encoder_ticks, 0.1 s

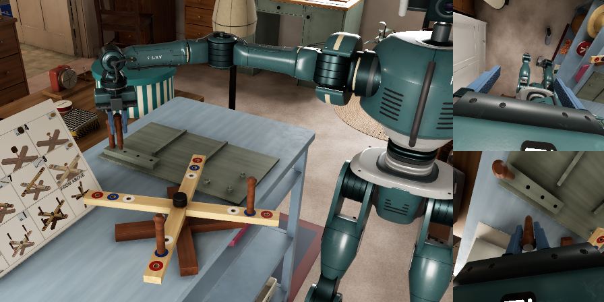R joints 101 92 -101 47 -90 90 -87, 262 -764 992, 0 0 -100, -67 74 0, 23. L joints 152 41 -110 109 140 -98 64, 316 157 1264, 0 0 -100, 0 -100 0, 110. Torso joints 428. Base. Camera 1187 18 1604, -78 -37 -50, -44 90 2
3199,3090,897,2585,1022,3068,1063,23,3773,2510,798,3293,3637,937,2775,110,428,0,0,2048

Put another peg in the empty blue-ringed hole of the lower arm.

3190,3050,914,2620,1024,3080,1137,0,3772,2510,798,3293,3636,937,2775,110,428,0,0,2048
